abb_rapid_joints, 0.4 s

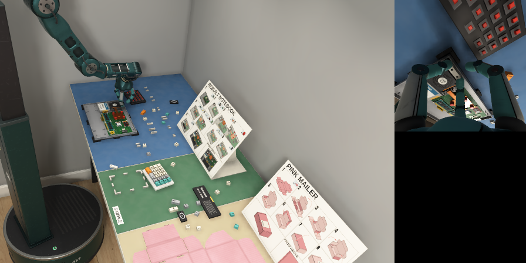R joints 0 23 56 39 -91 71, 477 69 28, 0 0 -100, 26 -97 0, 34, tips 0 -27 152, 18 10 150, -25 14 152. Torso joints 830. Base. Camera -370 -1361 1139, 57 56 -61, 76 -63 14
MoveAbsJ [0.1,22.9,56.0,38.6,-90.9,71.5], vmax, fine, tool0;
g_MoveTo 34.0;
Set_thumb [0.0,-27.2,152.2];
Set_index [17.6,10.1,150.3];
Set_middle [-24.6,14.2,152.0];
Set_torso [829.6];
Set_base [0.0,0.0,0.0];

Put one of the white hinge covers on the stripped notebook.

MoveAbsJ [0.1,22.9,56.1,38.6,-90.9,71.5], vmax, fine, tool0;
g_MoveTo 35.2;
Set_thumb [0.0,-28.6,152.4];
Set_index [18.6,11.1,150.3];
Set_middle [-25.6,15.2,152.0];
